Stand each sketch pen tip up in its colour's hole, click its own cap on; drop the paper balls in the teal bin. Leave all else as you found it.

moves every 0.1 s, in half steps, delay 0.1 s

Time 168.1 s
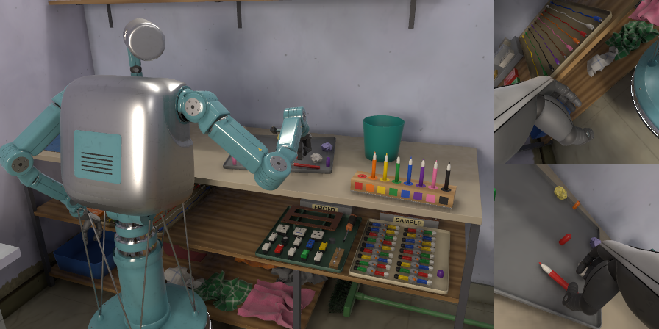C523 R547670660506600497542500591011t518529606i517566608m507543574e513645574 L330749658490597476462474411046t515484624i521423625m504423625e298640611

R500534500
R500528500
R500520500
R500512500
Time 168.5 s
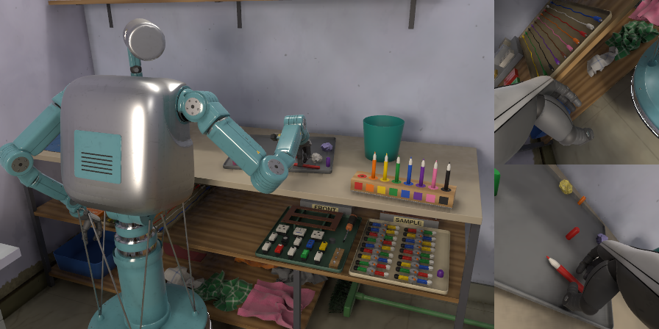C523 R547677660506600497541500591011t518529606i517566608m507543574e510647573 L330749658490597476462474411046t515484624i521423625m504423625e298640611

R500506500
R500504500
Rt500501500i500499500
Rt500505500i501495500
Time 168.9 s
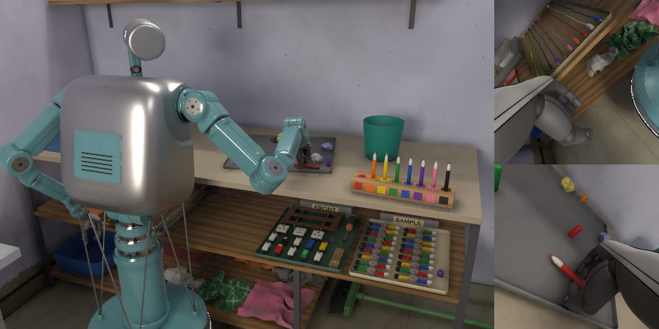C523 R547678660506600497541500591011t518529606i517566608m507543574e510647574 L330749658490597476462474411046t515484624i521423625m504423625e298640611

hold
Ri501495500
Ri500495500
Rt500501500i500495500
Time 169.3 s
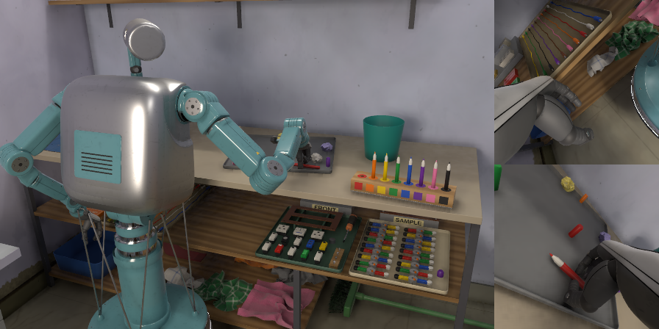C523 R547678659506600497542500591004t518533606i518561608m507543574e510647573 L330749658490597476462474411046t515484624i521423625m504423625e298640611

Rt500501500i500495500
Rt500501498i500497498
Rt501507496i502493496m500500497
Rt502512493i503489492
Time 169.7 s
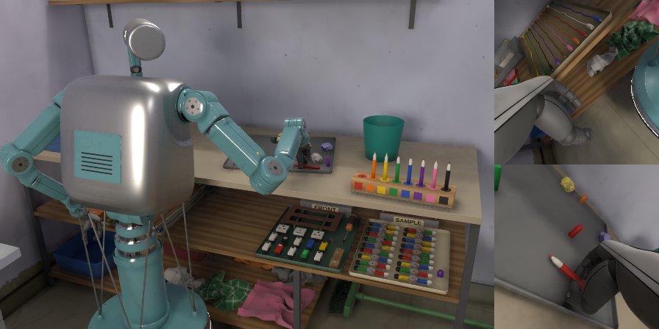C523 R547678660506600497542500591002t517534606i518557608m507543574e510647573 L330749658490597476462474411046t515484624i521423625m504423625e298640611

Rm500500497
Rt502513494i500488493m500500497
Rm500500497
Rm500500497
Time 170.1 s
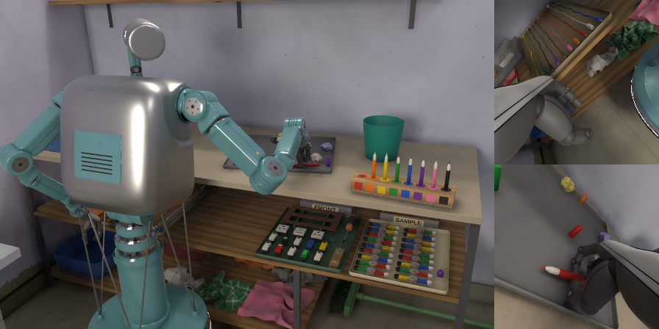C523 R547678660506600497542500591000t517536605i524555606m507543570e510647573 L330749658490597476462475411046t515484624i521423625m504423625e298640611

Rm500500497
R500500500
R503484497500504500500i503487492m500500497
R509462491500508500500
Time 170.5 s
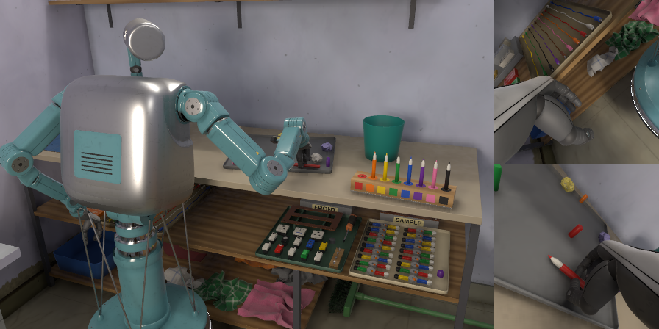C523 R547678660506600497541500591000t517536605i519556608m507543567e510647573 L330749658490597476462474411046t515484624i521423625m504423625e298640611

R522450478500516500500
R535452465501526503500m500501498
R541460459501534503500
R541468459501538503500
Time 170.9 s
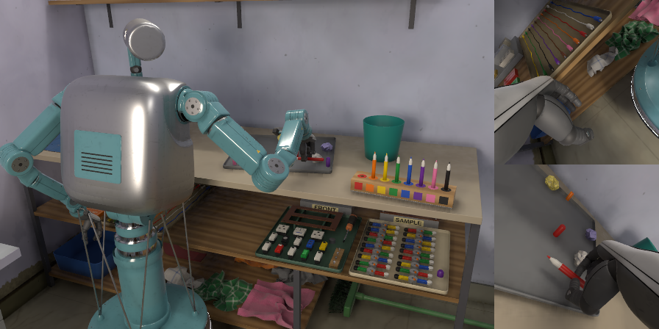C523 R552668654505600497555500584000t518536605i519556608m507544564e511645572 L330749658490597476462475411046t515484624i521423625m504423625e298640611

R535474463503538503500
R532478467503538505500
R532480468503536505500
R531482470505536504500
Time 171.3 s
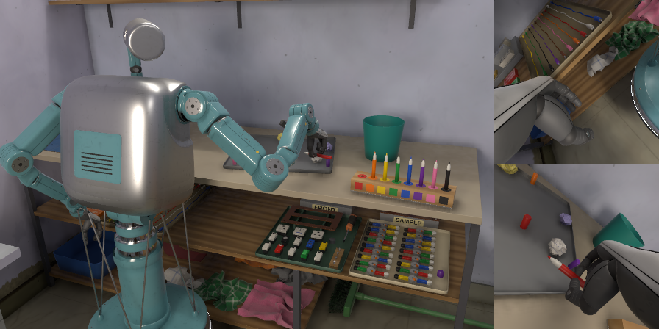C523 R559663647501600498574500567000t518536605i519556608m507545563e511645572 L330749658490597476462475411046t515484624i521423625m504423625e298640611

R529484472508538503500
R526484473507536504500
R524486472509536505500
R523486474511536504500
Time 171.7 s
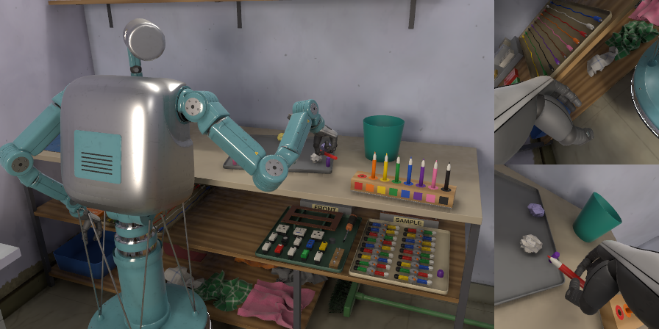C523 R565659641498600503589500545000t518536605i519556608m507545563e511645573 L330749658490597476462475411046t515484624i521423625m504423625e298640611

R523486476511536504500
R521486475511534504500
R521488475514534503500
R521488475516534501500
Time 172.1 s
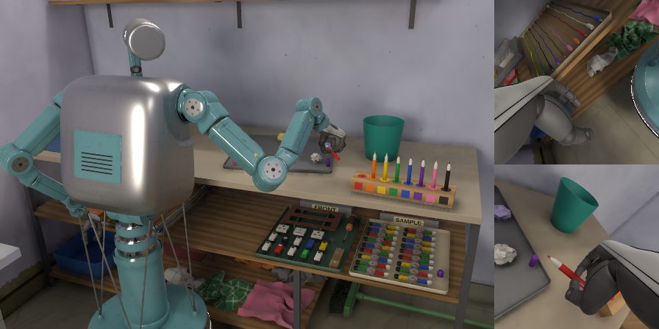C523 R570656635497599513598501520000t518536605i519556608m507545563e511647574 L330749658490597476462474411046t515484624i521423625m504423625e298640611

R520488477519532500500
R518488477519530500500
R518488477522530499500
R516490478522530497500
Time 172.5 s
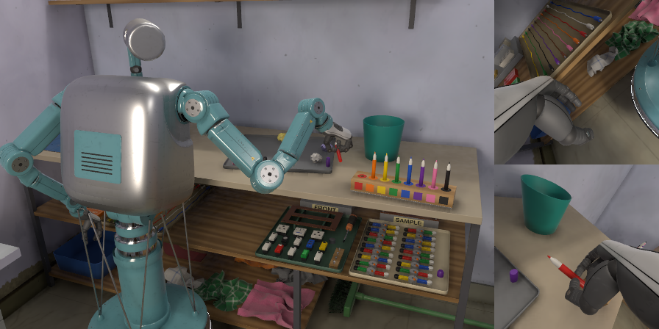C523 R575653630502596529600501493000t518536605i519556608m507545563e507651577 L330749658490597476462475411046t515484624i521423625m504423625e298640611

R516490478525528496500
R516490478525526494500
R516492478526526492500
R516492478527524490500
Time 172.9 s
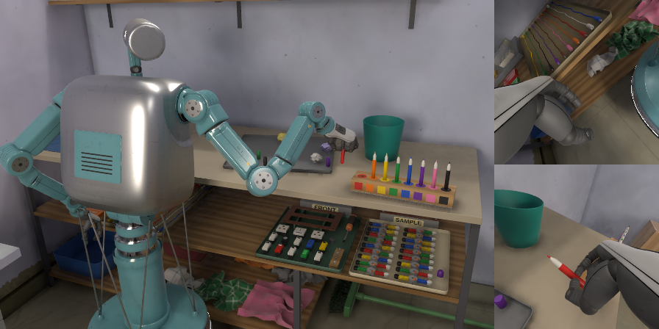C523 R578651626511590543597500475000t518536605i519556608m507545563e504655578 L330749658490597476462474411046t515484624i521423625m504423625e298640611

R513492479527522490500
R513492479529522489500
R513494481530520487500
R513496481528518484500
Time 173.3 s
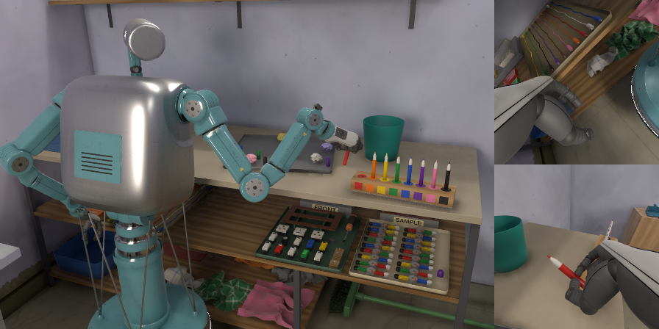C523 R582649622526577558591500458000t518536605i519556608m507545563e497661582 L330749658490597476462474411046t515484624i521423625m504423625e298640611

R513496481529516482500
R513496481529514482500
R515496482530512480500
R515498482532512481500
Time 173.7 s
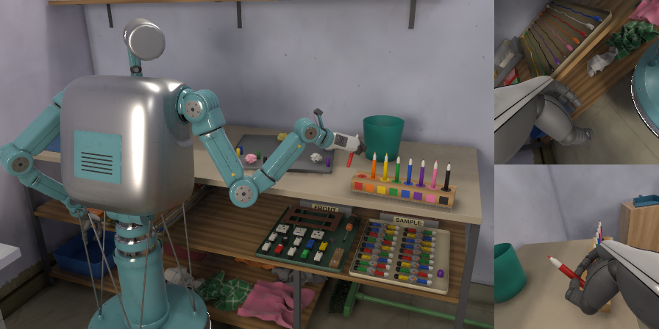C523 R585647618542559569585500448000t518536605i519556608m507545563e489666587 L330749658490597476462474411046t515484624i521423625m504423625e298640611

R512498483530510480500
R512498483530508479500
R514502484530508479500
R516504484528506478500
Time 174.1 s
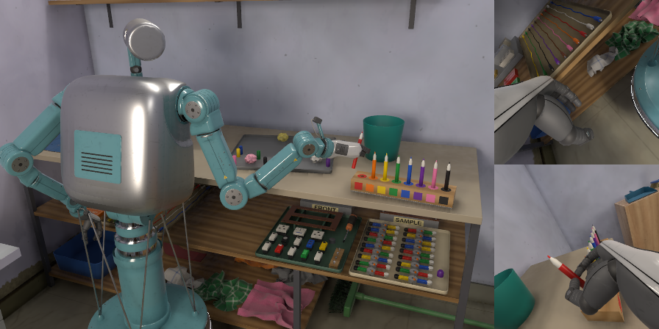C523 R589645615555535576581500442000t518536605i519556608m507545563e482670592 L330749658490597476462474411046t515484624i521423625m504423625e298640611

R513506485526504479500
R511510487523504482500e482504492
R508516490517504487500t502512495i503487491m500501499
R506520496511502491500
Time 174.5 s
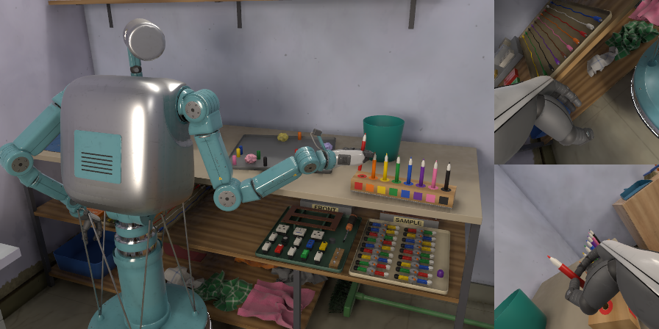C523 R592646611561509578579500438000t518536605i519556608m507545563e476672592 L330749658490597476462474411046t515484624i521423625m504423625e298640611

R503518499506500496500
R501508498503500499500
hold
hold
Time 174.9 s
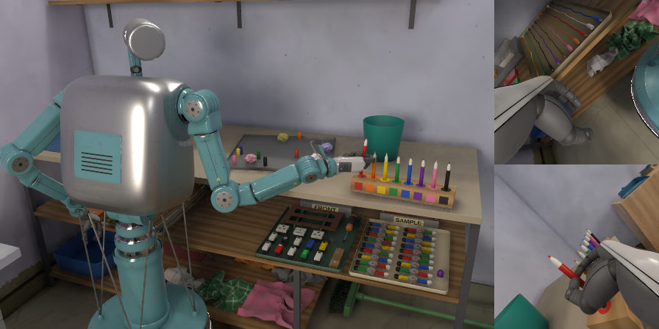C523 R593649611562504579579500438000t518536606i519556608m507545562e475672591 L330749658490597476462475411046t515484624i521423625m504423625e298640611

hold
R499502502505500491500
R499506504513500481500
R499510502512500483500
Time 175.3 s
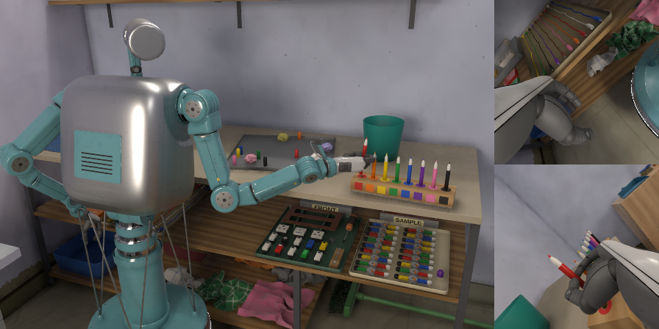C523 R593648611562501579579499438000t519536606i519556608m507545562e475672590 L330749658490597476462474411046t515484624i521423625m504423625e298640611

R501508498
R500506500
R499508502
R500508500
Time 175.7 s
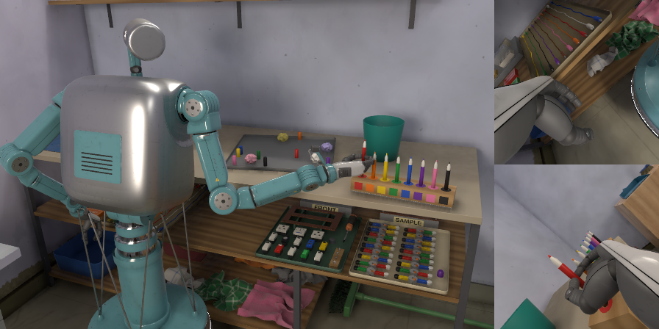C523 R593650611562492578578497438000t519536606i519556608m507545562e474671585 L330749658490597476462474411046t515484624i521423625m504423625e298640611

R501506498
R500506500
R499510502
R500500500
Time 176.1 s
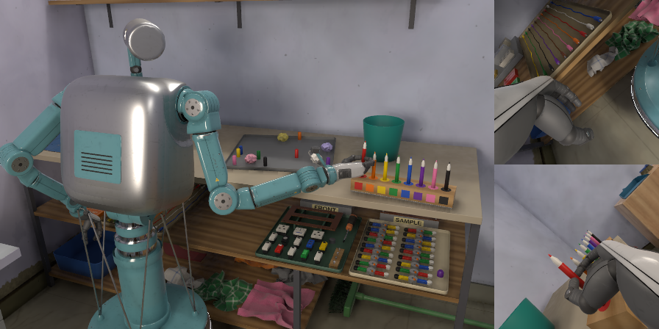C523 R593651611562492578578496438000t519536606i519556608m507545562e474671583 L330749658490597476462475411046t515484624i521423625m504423625e298640611

hold
hold
hold
Rt499511494
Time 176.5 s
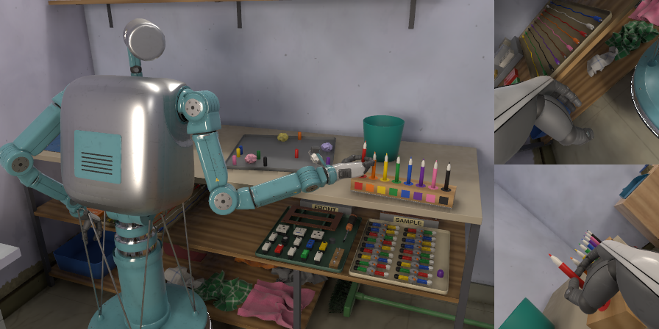C523 R593651611562493578578497438000t519536606i519556608m507545562e474671584 L330749658490597476462475411046t515484624i521423625m504423625e298640611

hold
hold
R499496502
R500492500
R500488500
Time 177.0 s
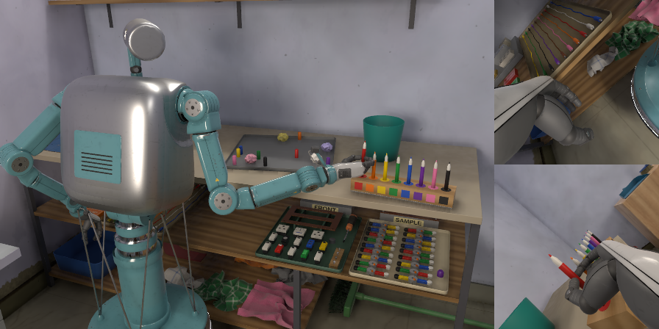C523 R592650611562493578578497438000t518536606i519556608m507545562e473671584 L330749658490597476462474411046t515484624i521423625m504423625e298640611

R500490500
hold
hold
hold
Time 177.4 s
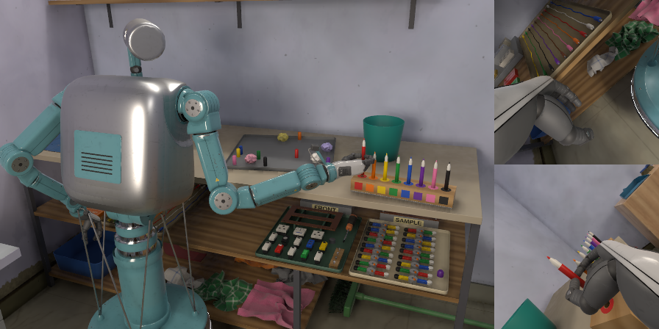C523 R592649611562493578578497438000t518536606i519556608m507545562e474671586 L330749658490597476462474411046t515484624i521423625m504423625e298640611

R500500500503500499500
R498500499504500499500
R498502499504500499500
R500506500
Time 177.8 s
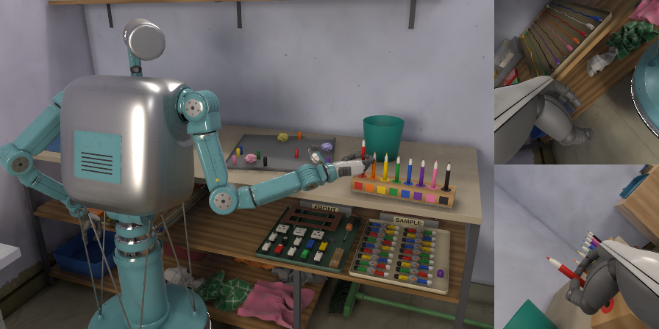C523 R592649611562491578578497438000t517536606i519556608m507545562e474671585 L330749658490597476462474411046t515484624i521423625m504423625e298640611

R500508500
R500506500
R500506500
R500506500
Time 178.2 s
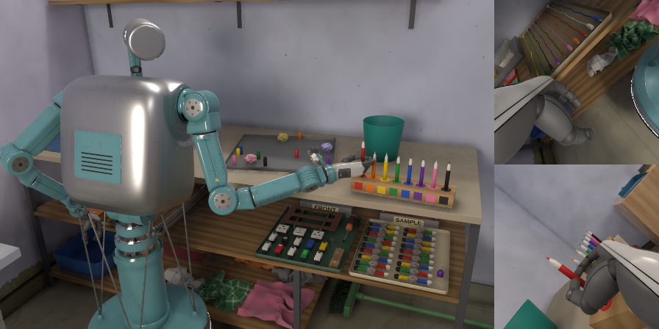C523 R592650611562490578578498438000t517536605i519556608m507545562e473671584 L330749658490597476462474411046t515484624i521423625m504423625e298640611

R500508500
R500510500
R500500500
hold
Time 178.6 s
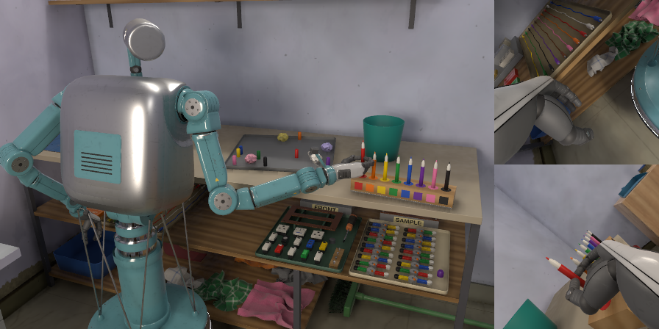C523 R592651611562490578578497438000t518536606i519556608m507545562e473671583 L330749658490597476462475411046t515484624i521423625m504423625e298640611

hold
hold
hold
Rt501511495i503486490
R500498500
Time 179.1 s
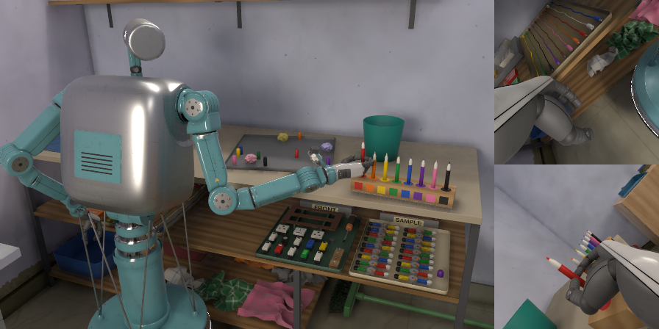C523 R592650611562490578578498438000t518536606i519556608m507545562e473671584 L330749658490597476462475411046t515484624i521423625m504423625e298640611

R500494500
R500490500
R500490500
R500492500
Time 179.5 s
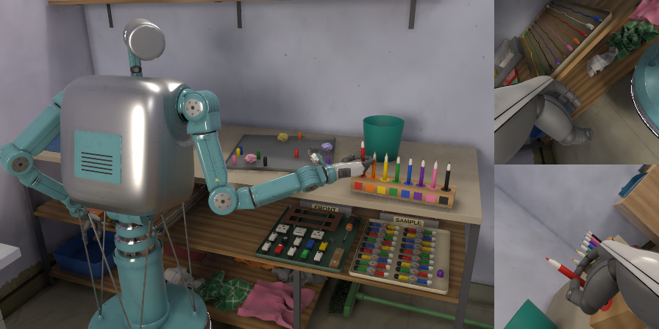C523 R592649611562490578578498438000t517536606i519556608m507545562e473671585 L330749658490597476462474411046t515484624i521423625m504423625e298640611

hold
hold
R502502501504500508500
R502504501508500513500
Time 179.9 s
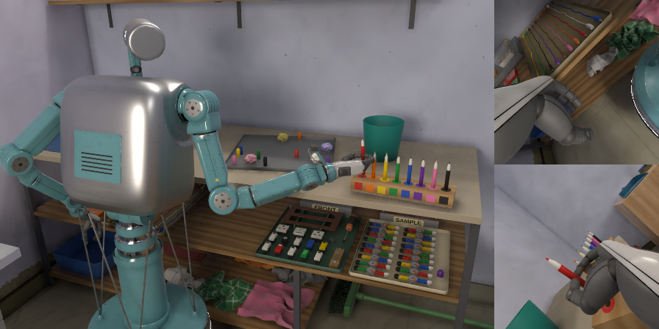C523 R592648611562490578578498438000t517536606i519556608m507545562e473671585 L330749658490597476462474411046t515484624i521423625m504423625e298640611

R500502500507500511500
hold
hold
hold
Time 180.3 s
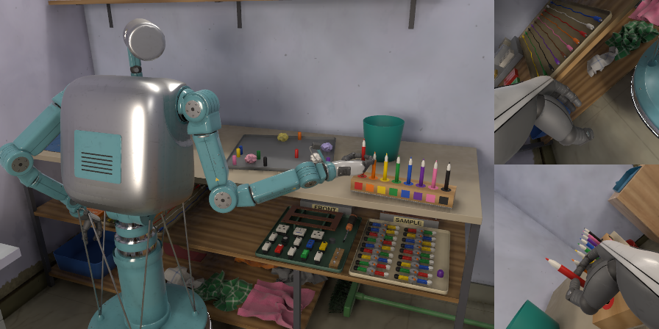C523 R592649611562491578578506438000t517536606i519556608m507545562e474672591 L330749658490597476462474411046t515484624i521423625m504423625e298640611

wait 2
R497502501501500498500
R497504501
R500506500t503511495
R500506500
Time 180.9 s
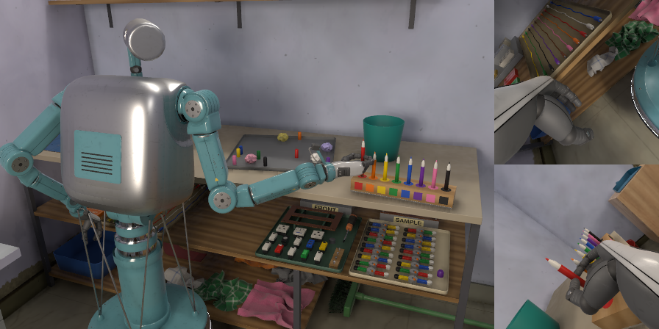C523 R592649611562490578578505438000t517536606i519556608m507545562e473672590 L330749658490597476462474411046t515484624i521423625m504423625e298640611

R500506500
R500506500
R500506500
R500508500
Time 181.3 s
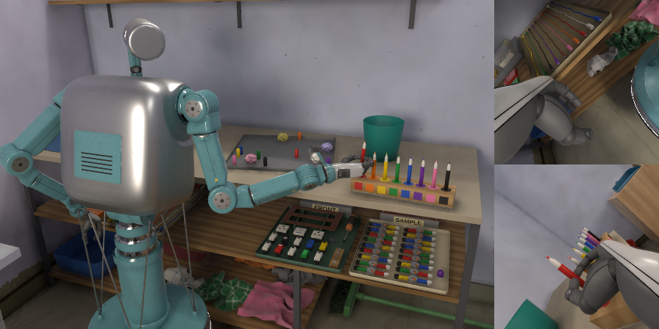C523 R592651611562490578578505438000t519536606i519556607m507545562e473672590 L330749658490597476462474411046t515484624i521423625m504423625e298640611

R500510500
R500500500
hold
hold
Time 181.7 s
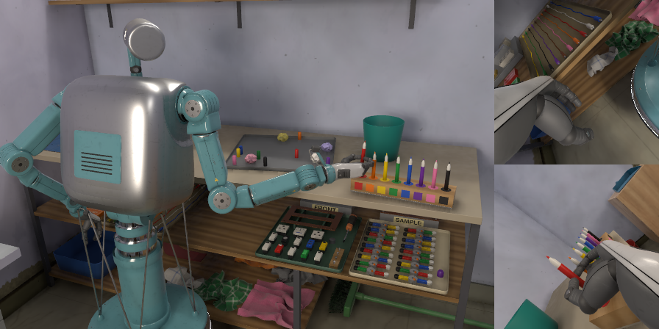C523 R592651611562491578578505438000t519536606i519556607m507545562e473672589 L330749658490597476462474411046t515484624i521423625m504423625e298640611

hold
hold
hold
R500494500
R500490500
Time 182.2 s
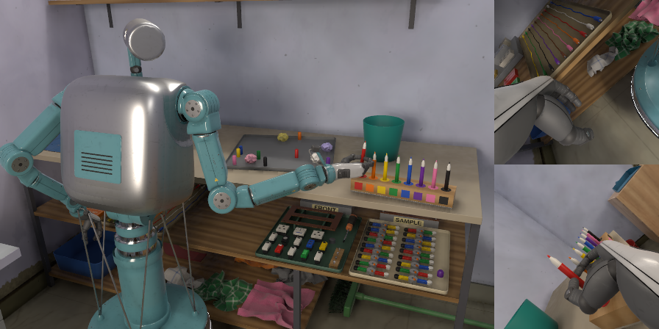C523 R592651611562491578578505438000t519536606i519556607m507545562e473672589 L330749658490597476462474411046t515484624i521423625m504423625e298640611

R500488500
R500492500
R500496500
hold
